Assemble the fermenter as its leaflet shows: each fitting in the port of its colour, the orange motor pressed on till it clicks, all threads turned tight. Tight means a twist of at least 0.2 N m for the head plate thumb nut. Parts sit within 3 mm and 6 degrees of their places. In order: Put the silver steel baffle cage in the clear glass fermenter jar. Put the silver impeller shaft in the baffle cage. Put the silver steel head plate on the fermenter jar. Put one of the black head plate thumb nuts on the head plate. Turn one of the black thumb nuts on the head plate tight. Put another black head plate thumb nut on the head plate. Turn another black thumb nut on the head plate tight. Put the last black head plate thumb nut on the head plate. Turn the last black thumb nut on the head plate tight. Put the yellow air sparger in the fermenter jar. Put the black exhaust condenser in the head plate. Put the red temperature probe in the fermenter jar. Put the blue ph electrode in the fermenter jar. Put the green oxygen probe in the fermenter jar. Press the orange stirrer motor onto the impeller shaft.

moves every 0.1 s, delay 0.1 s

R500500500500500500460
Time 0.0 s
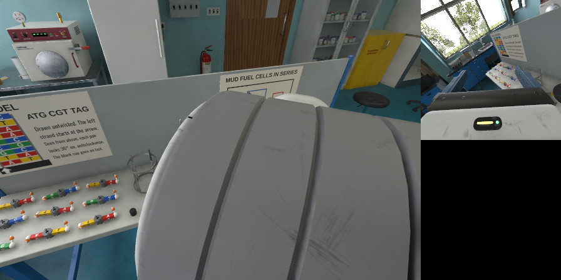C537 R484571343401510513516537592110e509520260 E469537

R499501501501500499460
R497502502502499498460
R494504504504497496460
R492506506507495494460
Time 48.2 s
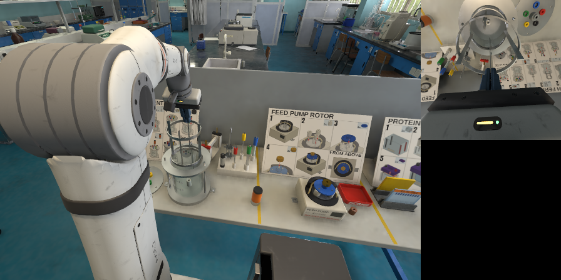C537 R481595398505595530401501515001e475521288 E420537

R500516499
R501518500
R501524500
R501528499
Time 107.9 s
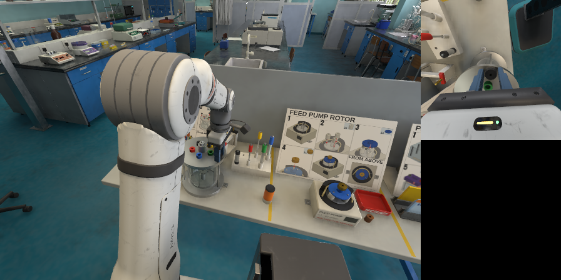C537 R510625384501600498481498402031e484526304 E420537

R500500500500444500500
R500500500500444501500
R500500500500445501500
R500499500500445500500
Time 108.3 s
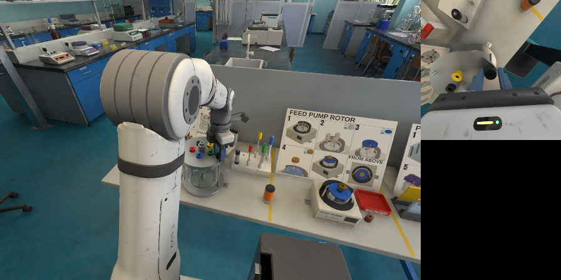C537 R510625384500600498558498419031e485526304 E420537

R499500500500456500500
R499500500500477500500
hold
hold
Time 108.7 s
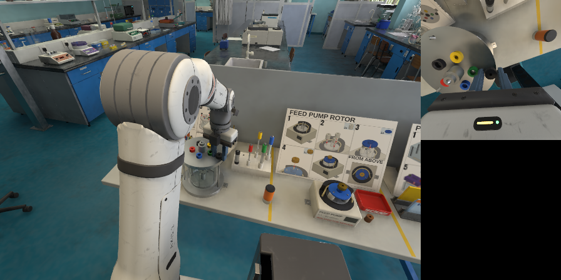C537 R510625384501600498585498448031e484526304 E420537

R500500500500501500483
hold
hold
hold
hold
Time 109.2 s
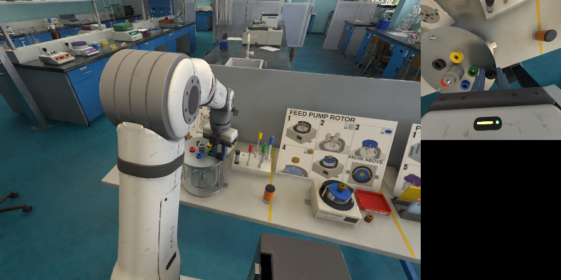C537 R510625384501600498585498447025e484526304 E420537

hold
R501500500500512500500
R501500500500534500500
R501500500500550500500
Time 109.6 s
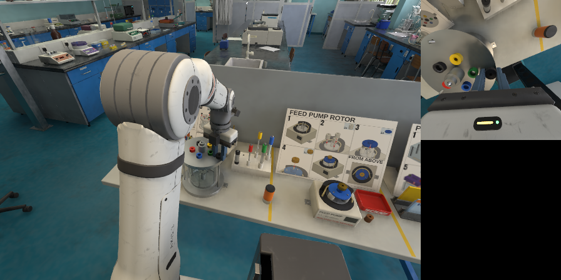C537 R510625384501600498572498431025e485526304 E420537

R501500500500556500500
R501500500500557499500
R501500500500558499500
R501500500500558499500
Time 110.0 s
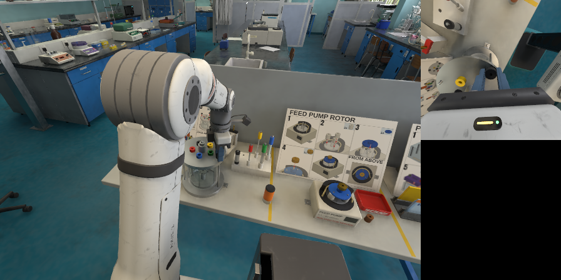C537 R510625384500600498499498400025e485526304 E420537

R501500500500557499500
R501499500500557499500
R501499500500557499500
R501499499500557499500
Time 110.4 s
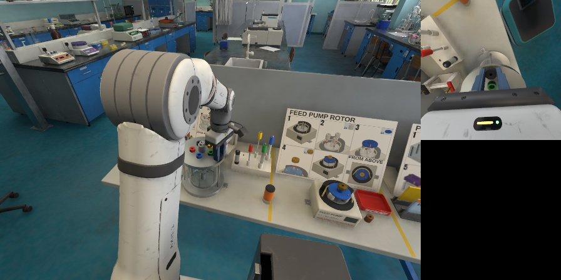C537 R510625384500600498426499433025e485526304 E420537

R501499499500557499500
R501499499499557500500
R501499499499557500500
R501499499499557499500
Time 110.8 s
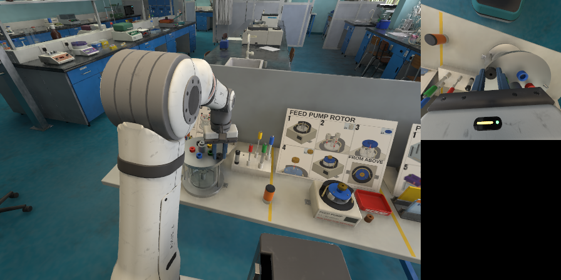C537 R510625384500600498400500508025e485526304 E420537

R500499499499557499500
R500499499500557499500
R500499499500557499500
R500499500499557500500
